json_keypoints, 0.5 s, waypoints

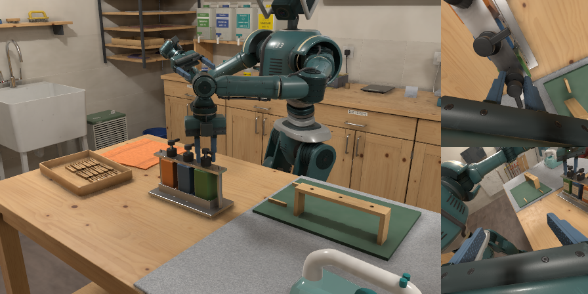R 393 -53 316, -36 88 -32, 93 31 -22, 110. L 537 416 148, 0 0 -100, -98 22 0, 31. Base. Camera 883 1449 565, -33 -88 -33, -93 36 -1
{"right": {"points": [436.6, -158.3, 354.4, 332.7, -73.2, 330.2, 453.2, -33.4, 302.0]}, "left": {"points": [537.0, 416.4, 268.2, 511.7, 422.0, 148.3, 561.4, 410.9, 148.2]}, "base": [0.0, 0.0, 0.000]}

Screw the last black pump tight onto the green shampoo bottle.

{"right": {"points": [436.6, -158.5, 354.4, 332.7, -73.4, 330.2, 453.1, -33.5, 302.0]}, "left": {"points": [536.7, 417.0, 268.0, 530.2, 436.5, 147.9, 543.1, 396.2, 148.1]}, "base": [0.1, -0.2, 0.000]}
